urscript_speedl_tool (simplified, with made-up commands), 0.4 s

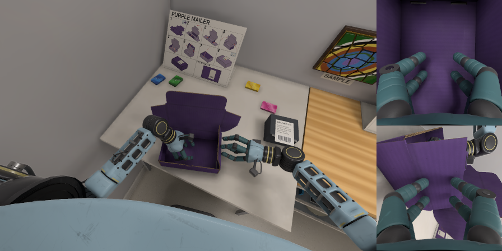R 143 587 260, -92 25 31, -21 -97 15, 34, tips 18 -24 130, 19 26 132, -19 26 131, -19 -26 132. L -3 668 276, 49 87 -6, -12 0 -99, 43, tips 19 30 131, 19 -30 131, -19 -30 131, -19 29 131. Base. Head 13 59. Camera 1515, 0 85 52, 100 0 0

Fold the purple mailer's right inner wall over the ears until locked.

right: speedl(in_tool([0.000, -0.027, 0.017, 0.07, 0.36, -0.14]), a=5)
right: rq_move(150)
right: set_thumb([0.000, 0.001, 0.001])
right: set_index([0.000, 0.000, 0.000])
right: set_middle([0.000, 0.000, 0.000])
right: set_ring([0.000, 0.000, 0.000])
left: speedl(in_tool([0.000, -0.001, 0.001, 0.00, 0.00, 0.00]), a=5)
left: rq_move(157)
left: set_thumb([0.000, 0.000, 0.000])
left: set_index([0.000, 0.000, 0.000])
left: set_middle([0.000, 0.000, 0.000])
left: set_ring([0.000, 0.003, 0.001])
set_base([0.000, 0.000, 0.000])
set_head([0.00, 0.00])
